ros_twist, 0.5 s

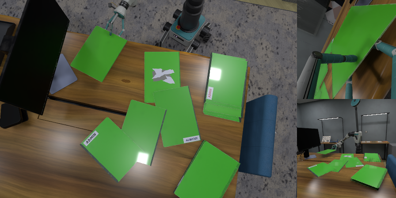R 682 -292 102, 97 12 -22, -22 -3 -97, 61, tips 0 21 184, 34 29 200, -34 29 200. Base. Camera 1170 361 1418, -21 -14 -97, -58 82 1

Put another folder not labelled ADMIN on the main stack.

twist: {linear: {x: 0.186, y: 0.186, z: 0.066}, angular: {x: -0.01, y: -0.03, z: -0.46}}
gripper: {position: 0.061}
thumb: {thumb_x: 0.000, thumb_y: 0.000, thumb_z: 0.000}
index: {index_x: 0.000, index_y: 0.000, index_z: 0.000}
middle: {middle_x: 0.000, middle_y: 0.000, middle_z: 0.000}
cmd_vel: {linear: {x: 0.000, y: 0.000}, angular: {z: 0.000}}
